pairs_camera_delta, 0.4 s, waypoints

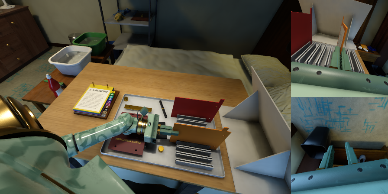R 314 915 375, 38 76 52, 4 -58 81, 30. L 122 141 540, 98 13 -13, -19 71 -68, 2. Base. Head 39 46. Camera 1361, 0 -70 -72

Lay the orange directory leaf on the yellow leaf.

R: position x=+0 y=+0 z=+0 | L: position x=-10 y=-29 z=-27 rotation rx=+0.2 ry=+0.0 rz=+0.0 grip=-2 | base forward=+0 left=+0 turn_left=+0.0 | head pan=-0.1 tilt=+0.1
